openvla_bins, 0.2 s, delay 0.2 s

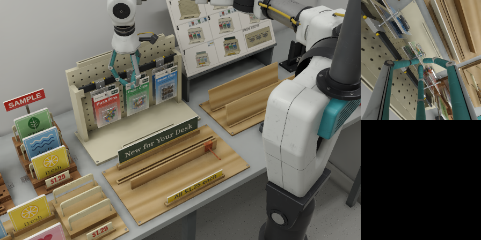R -158 -117 1398, 0 68 73, -45 66 -61, 12, tips 0 -12 199, 11 7 199, -11 6 199. Base. Camera 1048, 0 -75 -66

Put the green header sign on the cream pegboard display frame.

129 121 120 128 128 128 18 128 128 128 128 128 128 128 128 128 128 128 128
